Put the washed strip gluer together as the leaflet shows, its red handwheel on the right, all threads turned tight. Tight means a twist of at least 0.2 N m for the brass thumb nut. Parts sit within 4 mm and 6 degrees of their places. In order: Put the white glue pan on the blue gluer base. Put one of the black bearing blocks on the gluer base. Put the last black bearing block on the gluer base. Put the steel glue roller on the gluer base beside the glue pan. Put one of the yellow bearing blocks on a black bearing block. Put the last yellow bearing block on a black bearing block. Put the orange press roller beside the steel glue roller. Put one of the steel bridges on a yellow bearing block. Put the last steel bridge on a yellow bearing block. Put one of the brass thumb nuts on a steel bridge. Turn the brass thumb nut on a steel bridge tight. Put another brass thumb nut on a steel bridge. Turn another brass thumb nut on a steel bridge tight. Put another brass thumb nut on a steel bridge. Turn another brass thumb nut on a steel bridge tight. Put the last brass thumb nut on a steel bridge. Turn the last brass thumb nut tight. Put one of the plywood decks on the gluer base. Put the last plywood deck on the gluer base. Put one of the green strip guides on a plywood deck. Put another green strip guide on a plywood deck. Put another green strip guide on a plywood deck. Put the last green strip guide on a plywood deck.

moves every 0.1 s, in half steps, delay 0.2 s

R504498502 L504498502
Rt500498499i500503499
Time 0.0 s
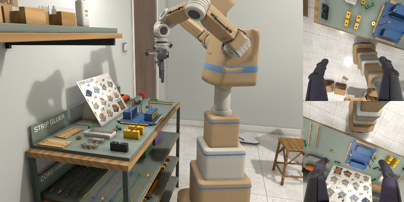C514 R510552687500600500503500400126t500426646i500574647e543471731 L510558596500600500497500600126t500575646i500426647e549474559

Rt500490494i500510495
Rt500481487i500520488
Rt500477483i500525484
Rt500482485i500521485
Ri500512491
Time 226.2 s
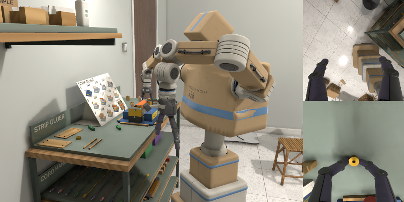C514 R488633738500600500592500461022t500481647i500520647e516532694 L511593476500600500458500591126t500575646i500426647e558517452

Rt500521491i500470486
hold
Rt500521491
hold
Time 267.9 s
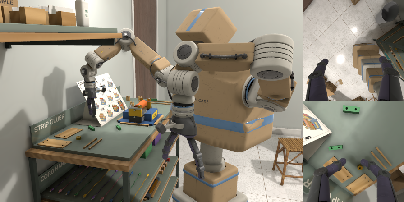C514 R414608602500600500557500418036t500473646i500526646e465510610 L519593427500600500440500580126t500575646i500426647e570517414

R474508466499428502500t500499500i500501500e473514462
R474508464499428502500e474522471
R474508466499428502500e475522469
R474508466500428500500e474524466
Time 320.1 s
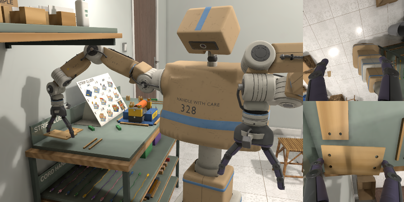C514 R386621574499600500587500451126t500418642i500579644e439517577 L561593409500600500413500549126t500575646i500426647e613517417

R591442537501546498500
R591442537501546498500
R589444536501546498500
R584446533501544498500e579466529
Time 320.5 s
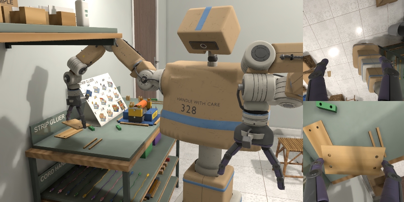C514 R404610582499600500566501425126t500418642i500579644e456505587 L561593409500600500413500549126t500575646i500426647e613517417

R576448530501540498500e579504564
R565456525499534497500e567546590
R554464522499526497500e549566586
R535476516501516498500e523550550
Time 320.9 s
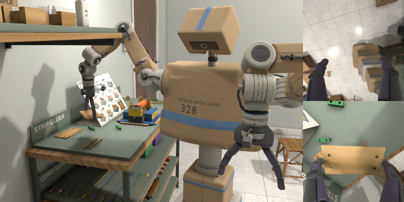C514 R421600588499600500541501409126t500418642i500579644e473505600 L561593409500600500413500549126t500575646i500426647e613517417

Re502520516
hold
R500496500501500498500
hold
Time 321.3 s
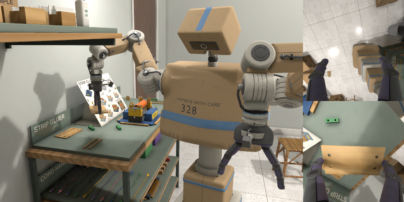C514 R427596590500600500531500405126t500418642i500579644e477512607 L561593409500600500413500549126t500575646i500426647e613517417

R504496502
B500500496
B499499486
B497499472
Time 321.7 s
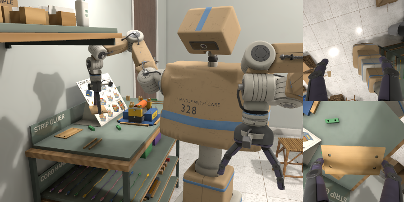C514 R427596590501600500531500405126t500418642i500579644e477511607 L561593409500600500413500549126t500575646i500426647e612518417

B495498458
B494498446
B493497437
B493497429
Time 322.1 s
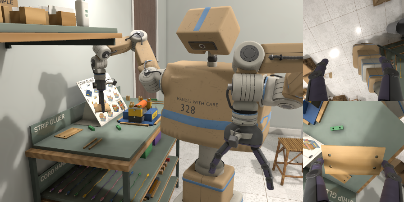C514 R434596604501600500522500403126t500418642i500579644e487511617 L550593411500600500418500557126t500575646i500426647e601517414

B492497425
B492498423
B491497421
B492497424
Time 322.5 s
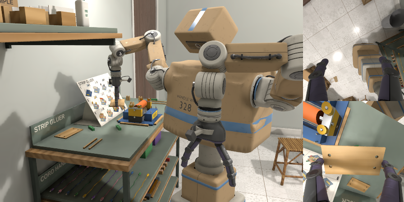C514 R454596631501600500502500400126t500418642i500579644e510511634 L528593419500600500431500572126t500575646i500426647e578517411

B493497431
B494498440
B494498448
B496498461
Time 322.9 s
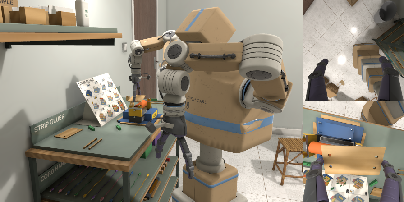C514 R480596655501600500481500402126t500418642i500579644e534511645 L508593431500600500448500585126t500575646i500426647e556518413

B498499476
B499500489
hold
Rt500509503i500490504
